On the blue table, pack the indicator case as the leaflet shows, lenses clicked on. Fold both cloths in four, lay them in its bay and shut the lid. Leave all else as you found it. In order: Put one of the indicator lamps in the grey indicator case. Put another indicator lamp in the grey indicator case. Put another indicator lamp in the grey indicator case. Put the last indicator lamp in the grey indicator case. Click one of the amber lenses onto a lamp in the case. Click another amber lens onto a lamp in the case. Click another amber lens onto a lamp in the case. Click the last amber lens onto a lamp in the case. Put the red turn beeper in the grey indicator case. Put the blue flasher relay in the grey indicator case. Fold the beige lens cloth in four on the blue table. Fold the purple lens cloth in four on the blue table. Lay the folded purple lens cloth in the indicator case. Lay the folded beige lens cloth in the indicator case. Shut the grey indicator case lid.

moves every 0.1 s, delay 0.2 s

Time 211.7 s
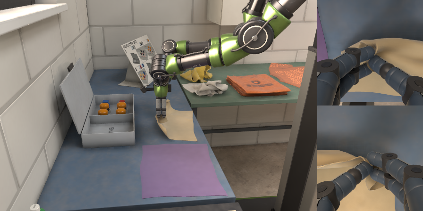C524 R508622549482598501502500600000t500495646i512505647m488507647e601547549 L506622503501600499501501600000t500507646i512497647m488497647e579532456

hold
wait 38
R503499499500500505500 L503500498501501501500
R506500499500500510500 L505500498
R509501498500500513500 L507501498
R510500498501500514500 L509501498
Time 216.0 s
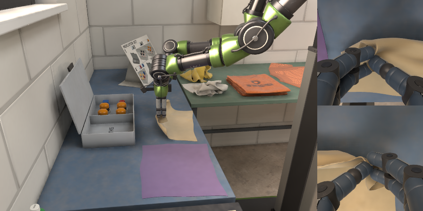C524 R508622549479598500502500600000t500495646i512505647m488507647e602548549 L506622503500600500502500600000t500507646i512497647m488497647e580532456

R511501498501500515500 L510501498
R512502499501500515500 L510502498
R513502499500500515500 L510502498
R513502498500500514500 L511503497
R514503497500500514500 L511503497
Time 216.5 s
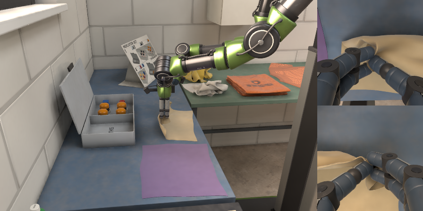C524 R512622549459591501502500600000t500495646i512505647m488507647e615550546 L509623503500600500502500600000t500507646i512497647m488497647e583535454

R514504498501500515500 L513503497
R515504498501500515500 L513504497
R516504498501500515500 L514504497
R516505497500500515500 L514505497
R516506498500500515500 L514505497
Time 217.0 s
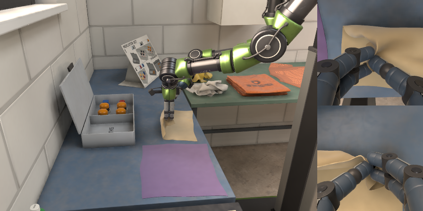C524 R518624548438579501502500600000t500495646i512505647m488507647e630549542 L515625502500600500502500600000t500507646i512497647m488497647e589539452

R516506498500500514500 L514506497
R517507498501500514500 L514507498
R517508497500500514500 L514508498
R516508497500500515500 L514508498
R516508497500500515500 L515508497
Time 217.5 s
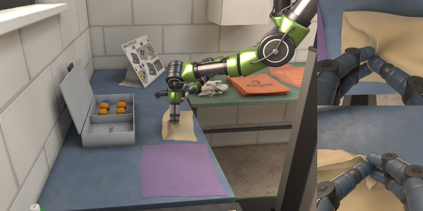C524 R524626547424565501501500600000t500495646i512505647m488507647e637548540 L520627501500600500502500600000t500507646i512497647m488497647e594541451

R516509498501500515500 L515509497
R516509498501500515500 L514509497
R516510498500500514500 L513509498
R515510497500500514500 L513509498
R514510498500501514500 L513509498
